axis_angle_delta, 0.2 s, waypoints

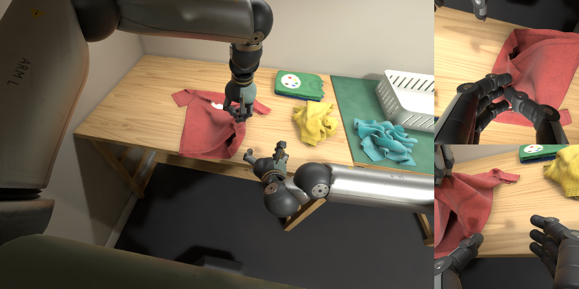R 510 -78 83, 86 9 -50, 3 -99 -13, 68, tips 0 -44 144, 23 43 147, 0 42 146, -23 42 146. L 608 26 158, 14 1 -99, -10 100 0, 0, tips 0 5 143, 23 -2 144, 0 -11 148, -23 -2 144. Base. Head 10 52. Camera 129 12 600, 60 11 -79, 17 -99 0

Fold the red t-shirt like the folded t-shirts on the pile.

right position: 0.0 0.0 0.0; rotation: 0.64 -0.74 0.18 0.1; gripper: 6.8; thumb: 0.0 0.0 0.0; index: 0.0 0.0 0.0; middle: 0.0 0.0 0.0; ring: 0.0 0.0 0.0
left position: 0.0 0.0 0.0; rotation: -0.40 0.92 0.06 0.3; thumb: 0.0 -0.6 -0.3; index: 0.0 0.0 0.0; middle: 0.0 0.9 -0.4; ring: 0.0 0.0 0.0
base: 0.0 0.0 0.0
